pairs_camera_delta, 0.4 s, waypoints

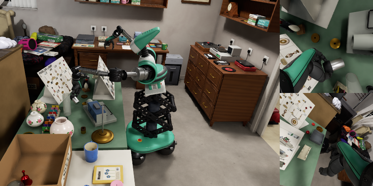R -317 -462 2245, -7 88 46, -100 -8 0, 40, tips 15 9 124, 15 84 125, 7 44 74, -10 40 66, -22 39 59. L -525 25 1748, -35 93 -14, -16 -20 -97, 24, tips 14 -20 124, 14 -73 125, 6 -45 63, -10 -43 56, -22 -42 51. Base. Camera 1701, 8 -88 -46

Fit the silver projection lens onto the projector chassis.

R: position x=+0 y=+0 z=+0 grip=-1 index index_x=+0 index_y=+1 index_z=+0 middle middle_x=+0 middle_y=+0 middle_z=-1 ring ring_x=+0 ring_y=+1 ring_z=-1 little little_x=+1 little_y=+0 little_z=-1 | L: position x=+23 y=-5 z=+23 rotation rx=-2.6 ry=+15.6 rz=-6.8 grip=-15 thumb thumb_x=+2 thumb_y=-29 thumb_z=-8 index index_x=+5 index_y=+30 index_z=-10 middle middle_x=+0 middle_y=+0 middle_z=+0 ring ring_x=+0 ring_y=+0 ring_z=+0 little little_x=+1 little_y=+1 little_z=+1 | base forward=+0 left=+0 turn_left=+0.0
